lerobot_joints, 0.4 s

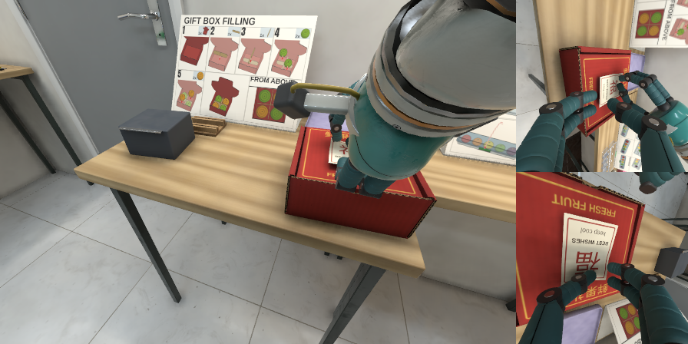R joints 75 33 -56 71 90 -72 -59, 546 0 107, -3 49 -87, -24 84 48, 15, tips 0 -17 146, 12 15 147, -12 15 146. L joints 96 27 -94 121 -143 97 120, 431 -8 141, 71 3 -70, 70 0 71, 14, tips 0 16 146, 12 -15 146, -12 -15 146. Torso joints 470. Base. Head 20 37. Camera 189 30 274, 75 27 -61, 34 -94 0
{"right_j1.pos": 75.1, "right_j2.pos": 33.1, "right_j3.pos": -55.7, "right_j4.pos": 71.4, "right_j5.pos": 89.7, "right_j6.pos": -71.5, "right_j7.pos": -59.2, "right_grip.pos": 12, "right_thumb_x.pos": 0.0, "right_thumb_y.pos": -16.9, "right_thumb_z.pos": 145.9, "right_index_x.pos": 11.5, "right_index_y.pos": 15.4, "right_index_z.pos": 146.6, "right_middle_x.pos": -11.5, "right_middle_y.pos": 15.0, "right_middle_z.pos": 146.5, "left_j1.pos": 96.2, "left_j2.pos": 27.0, "left_j3.pos": -93.6, "left_j4.pos": 121.2, "left_j5.pos": -142.8, "left_j6.pos": 97.4, "left_j7.pos": 120.2, "left_grip.pos": 11, "left_thumb_x.pos": 0.0, "left_thumb_y.pos": 16.0, "left_thumb_z.pos": 145.6, "left_index_x.pos": 11.5, "left_index_y.pos": -14.9, "left_index_z.pos": 146.3, "left_middle_x.pos": -11.5, "left_middle_y.pos": -15.3, "left_middle_z.pos": 146.3, "t1.pos": 469.8, "forward.pos": 0.0, "left.pos": 0.0, "turn_left.pos": 0.0, "pan.pos": 20.0, "tilt.pos": 37.3}

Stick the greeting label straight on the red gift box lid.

{"right_j1.pos": 71.7, "right_j2.pos": 37.5, "right_j3.pos": -56.9, "right_j4.pos": 83.2, "right_j5.pos": 87.7, "right_j6.pos": -70.0, "right_j7.pos": -52.2, "right_grip.pos": 26, "right_thumb_x.pos": 0.0, "right_thumb_y.pos": -34.8, "right_thumb_z.pos": 149.6, "right_index_x.pos": 11.5, "right_index_y.pos": 15.4, "right_index_z.pos": 147.1, "right_middle_x.pos": -11.5, "right_middle_y.pos": 14.6, "right_middle_z.pos": 146.4, "left_j1.pos": 97.7, "left_j2.pos": 32.6, "left_j3.pos": -93.3, "left_j4.pos": 129.2, "left_j5.pos": -141.1, "left_j6.pos": 99.2, "left_j7.pos": 121.8, "left_grip.pos": 11, "left_thumb_x.pos": 0.0, "left_thumb_y.pos": 15.5, "left_thumb_z.pos": 145.5, "left_index_x.pos": 11.5, "left_index_y.pos": -15.6, "left_index_z.pos": 146.3, "left_middle_x.pos": -11.5, "left_middle_y.pos": -15.1, "left_middle_z.pos": 146.3, "t1.pos": 469.4, "forward.pos": -0.1, "left.pos": -0.1, "turn_left.pos": 0.0, "pan.pos": 20.0, "tilt.pos": 37.1}
